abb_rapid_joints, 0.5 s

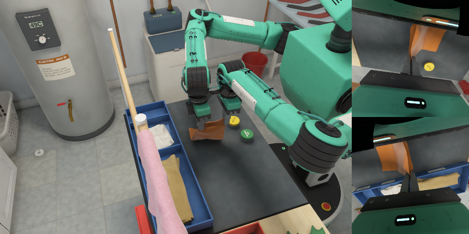R joints 105 16 -94 89 108 -86 -105, 574 24 162, -4 10 -99, 5 99 10, 4. L joints 112 21 -98 111 107 -89 83, 476 29 161, 5 9 -99, -6 -99 -9, 3. Torso joints 503. Base. Camera 828 675 923, -17 -68 -71, -96 29 -5
T_ROB_R: MoveAbsJ [105.2,16.3,-94.1,89.0,108.1,-85.7,-105.1], vmax, fine, tool0;
T_ROB_R: g_MoveTo 3.7;
T_ROB_L: MoveAbsJ [112.4,21.3,-97.7,110.7,106.7,-88.5,83.2], vmax, fine, tool0;
T_ROB_L: g_MoveTo 3.0;
Set_torso [502.7];
Set_base [0.0,0.0,0.0];

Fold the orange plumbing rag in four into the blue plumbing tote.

T_ROB_R: MoveAbsJ [108.8,22.6,-90.5,91.8,111.0,-85.3,-98.8], vmax, fine, tool0;
T_ROB_R: g_MoveTo 5.9;
T_ROB_L: MoveAbsJ [117.3,16.4,-94.8,104.6,110.3,-96.4,73.8], vmax, fine, tool0;
T_ROB_L: g_MoveTo 5.0;
Set_base [0.0,-0.1,0.0];
